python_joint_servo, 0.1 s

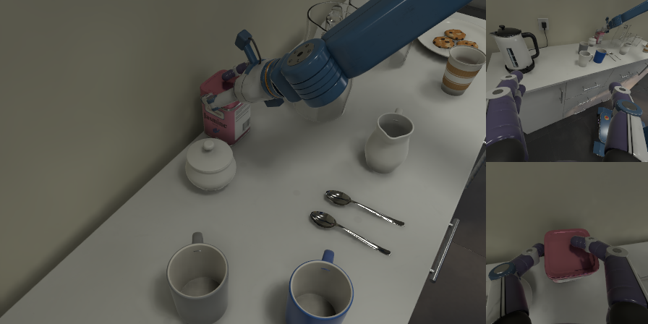R joints 144 47 91 57 47 13, 612 -645 966, 43 -71 -56, -80 -59 12, 57, tips 0 -43 145, 12 13 142, -12 50 146. L joints 143 41 66 38 -81 -15, 628 336 1125, 31 -88 -36, -94 -34 3, 126, tips 0 75 145, 12 -74 147, -12 -74 147. Torso joints 653. Camera 697 -30 1436, -13 -66 -74, -98 19 1
right.servo_j([2.517, 0.822, 1.581, 1.001, 0.827, 0.232])
right.gripper.move(0.057)
right.move_thumb(0.000, -0.043, 0.145)
right.move_index(0.012, 0.013, 0.142)
right.move_middle(-0.012, 0.050, 0.146)
left.servo_j([2.498, 0.718, 1.151, 0.659, -1.408, -0.257])
left.gripper.move(0.126)
left.move_thumb(0.000, 0.075, 0.145)
left.move_index(0.012, -0.074, 0.147)
left.move_middle(-0.012, -0.074, 0.147)
torso.move(0.653)

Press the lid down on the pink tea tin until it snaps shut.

right.servo_j([2.544, 0.828, 1.587, 1.029, 0.836, 0.193])
right.gripper.move(0.043)
right.move_thumb(0.000, -0.014, 0.139)
right.move_middle(-0.012, 0.012, 0.140)
left.servo_j([2.501, 0.719, 1.151, 0.657, -1.409, -0.255])
